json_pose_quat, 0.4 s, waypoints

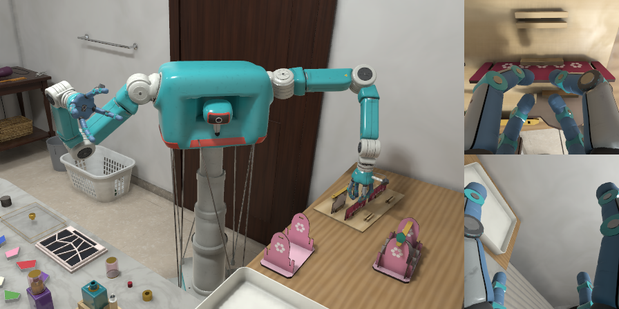R 359 -412 482, 83 56 -7, 55 -76 35, 126, tips 0 -73 123, 72 0 123, 0 72 123, -72 0 123. L 321 530 80, 0 -1 -100, 97 -25 0, 26, tips 0 20 123, 20 0 123, 0 -20 123, -20 0 123. Base. Camera 1455 -329 853, -87 25 -42, 26 97 4
{"right": {"position": [0.359, -0.412, 0.482], "rotation": [0.082, -0.651, -0.334, -0.677], "gripper": 0.126, "thumb": [0.000, -0.073, 0.123], "index": [0.072, 0.000, 0.123], "middle": [0.000, 0.072, 0.123], "ring": [-0.072, 0.000, 0.123]}, "left": {"position": [0.321, 0.530, 0.080], "rotation": [0.001, 0.792, 0.611, -0.004], "gripper": 0.026, "thumb": [0.000, 0.020, 0.123], "index": [0.020, 0.000, 0.123], "middle": [0.000, -0.020, 0.123], "ring": [-0.020, 0.000, 0.123]}, "base": [0.000, 0.000, 0.000]}

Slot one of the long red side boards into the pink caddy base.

{"left": {"position": [0.323, 0.530, 0.051], "rotation": [-0.001, 0.792, 0.610, 0.003], "index": [0.019, 0.000, 0.123], "ring": [-0.019, 0.000, 0.123]}}
